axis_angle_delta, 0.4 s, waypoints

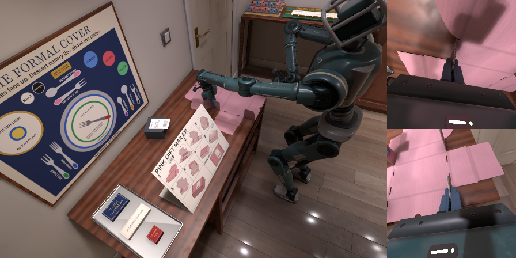R 387 3 51, 76 12 -64, 16 -99 1, 3. L 575 266 46, -34 -6 -94, 17 -98 0, 3. Base. Camera -29 1055 978, 48 -45 -76, -77 -63 -11

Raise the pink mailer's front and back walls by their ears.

right position: 0.4 0.0 0.0; rotation: -0.10 0.99 0.03 3.0; gripper: 0.0
left position: 0.0 0.0 -0.1; gripper: 0.0
base: 0.0 0.0 0.0
